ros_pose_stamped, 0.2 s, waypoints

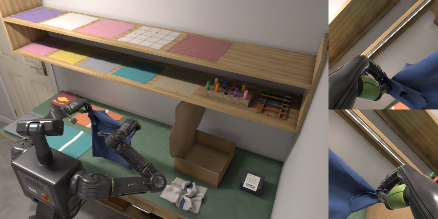R 470 -175 389, 65 -1 -76, 76 10 65, 0, tips 16 43 122, 21 57 126, 4 54 124, -13 51 122, -28 53 110. L 468 141 416, 66 -2 -75, -74 13 -66, 0, tips 15 -41 123, 21 -56 126, 4 -56 125, -13 -50 121, -28 -53 109. Base. Camera -523 -896 1384, 72 38 -58, 47 -88 0
right_pose: {position: {x: 0.4700, y: -0.1746, z: 0.3895}, orientation: {x: 0.630, y: 0.696, z: 0.229, w: 0.260}}
right_gripper: {position: 0.0000}
right_thumb: {thumb_x: 0.0156, thumb_y: 0.0432, thumb_z: 0.1221}
right_index: {index_x: 0.0208, index_y: 0.0569, index_z: 0.1255}
right_middle: {middle_x: 0.0037, middle_y: 0.0541, middle_z: 0.1238}
right_ring: {ring_x: -0.0127, ring_y: 0.0510, ring_z: 0.1220}
right_little: {little_x: -0.0276, little_y: 0.0531, little_z: 0.1096}
left_pose: {position: {x: 0.4676, y: 0.1407, z: 0.4157}, orientation: {x: -0.615, y: 0.705, z: -0.239, w: 0.260}}
left_gripper: {position: 0.0000}
left_thumb: {thumb_x: 0.0153, thumb_y: -0.0411, thumb_z: 0.1229}
left_index: {index_x: 0.0207, index_y: -0.0559, index_z: 0.1258}
left_middle: {middle_x: 0.0039, middle_y: -0.0562, middle_z: 0.1246}
left_ring: {ring_x: -0.0126, ring_y: -0.0501, ring_z: 0.1214}
left_little: {little_x: -0.0280, little_y: -0.0529, little_z: 0.1092}
base: {forward: 0.0000, left: 0.0000, turn_left: 0.000}

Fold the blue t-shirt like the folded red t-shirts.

right_pose: {position: {x: 0.4697, y: -0.1825, z: 0.3600}, orientation: {x: 0.644, y: 0.698, z: 0.207, w: 0.234}}
right_thumb: {thumb_x: 0.0169, thumb_y: 0.0538, thumb_z: 0.1179}
right_index: {index_x: 0.0202, index_y: 0.0476, index_z: 0.1222}
right_middle: {middle_x: 0.0038, middle_y: 0.0524, middle_z: 0.1230}
right_ring: {ring_x: -0.0127, ring_y: 0.0509, ring_z: 0.1220}
left_pose: {position: {x: 0.4694, y: 0.1346, z: 0.3849}, orientation: {x: -0.623, y: 0.715, z: -0.214, w: 0.234}}
left_thumb: {thumb_x: 0.0165, thumb_y: -0.0533, thumb_z: 0.1179}
left_index: {index_x: 0.0203, index_y: -0.0462, index_z: 0.1214}
left_middle: {middle_x: 0.0041, middle_y: -0.0525, middle_z: 0.1229}
left_little: {little_x: -0.0279, little_y: -0.0528, little_z: 0.1092}
base: {forward: -0.0001, left: 0.0000, turn_left: 0.000}
